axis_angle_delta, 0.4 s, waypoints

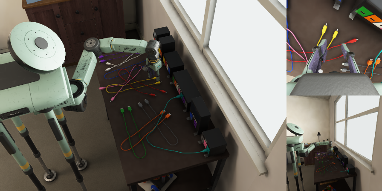R 734 125 87, 6 2 -100, 40 -92 1, 43. Base. Camera 276 -1103 1483, 19 61 -77, 95 -33 -3

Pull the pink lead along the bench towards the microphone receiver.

position: -5.9 14.6 -1.7; rotation: -0.08 0.17 0.98 20.0
